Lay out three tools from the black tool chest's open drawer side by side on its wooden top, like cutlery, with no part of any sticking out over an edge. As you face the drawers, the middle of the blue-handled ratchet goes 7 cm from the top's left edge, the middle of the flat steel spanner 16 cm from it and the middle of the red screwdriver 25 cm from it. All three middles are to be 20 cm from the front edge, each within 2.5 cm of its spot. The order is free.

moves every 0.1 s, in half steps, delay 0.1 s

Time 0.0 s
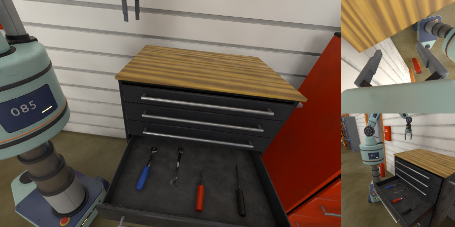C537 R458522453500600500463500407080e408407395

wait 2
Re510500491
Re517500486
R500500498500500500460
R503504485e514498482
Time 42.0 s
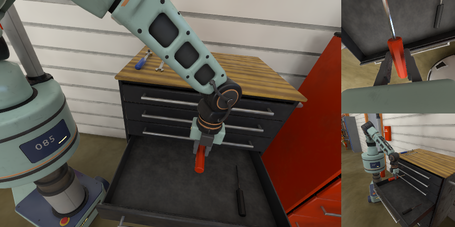C537 R532596327501600500598499478024e457483312

R473368506500494502500
R472368513
R473372525500496500500
R474380545500496500500
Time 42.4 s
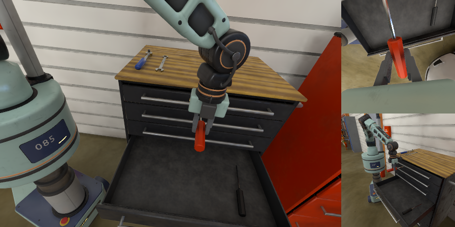C537 R527574328500600500598500481024e448469313

R475392568500496500500
R478412591500494500500
R483432609
R485454621500496502500e499478548
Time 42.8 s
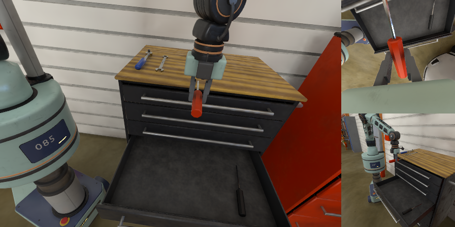C537 R523556340500600500599500484024e440457319

R489470628500496502500e508488550
R490484632500496500500e516496552
R492492633500496500500
R492496633500496500500
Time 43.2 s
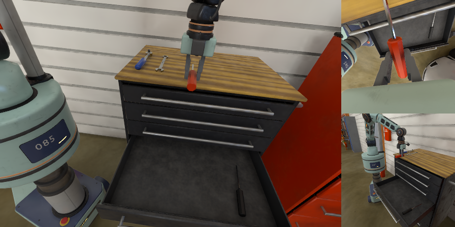C537 R521551362500600500599500486024e440454327

R494498633500496500500
R494500633500496500500
R494498633
R492500633502498500500
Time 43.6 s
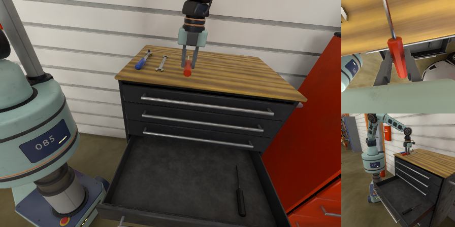C537 R520551385500600500599500488024e444455338

R494500633502498500500
R492506633
R493516629
R495536610
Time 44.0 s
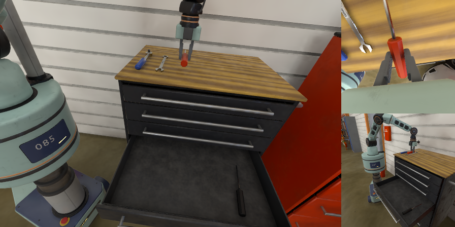C537 R518551409500600500599500489024e449459351

R496550587
R498554552
R498548525
R497536507
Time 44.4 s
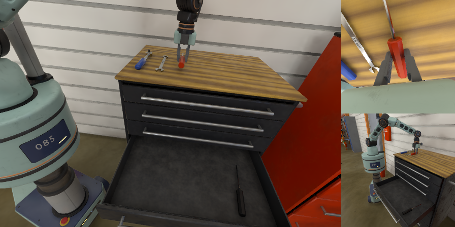C537 R518559422500600500599500489024e454465361

R498526500
R500514500
hold
hold
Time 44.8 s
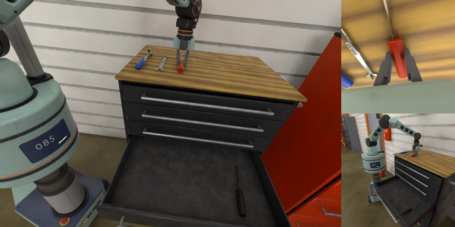C537 R518564423500600500599500489024e456467362

R500500500500500500512
hold
hold
hold
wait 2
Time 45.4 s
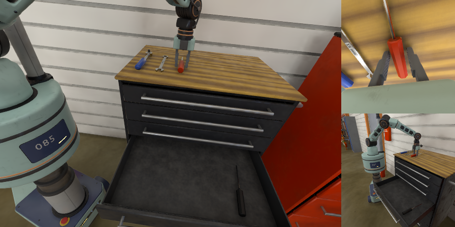C537 R518565423500600500599500489036e456468362

R498496500
R498486500
R498470500500500500540
R497446497500500498540e487480489
R496424491500500498530
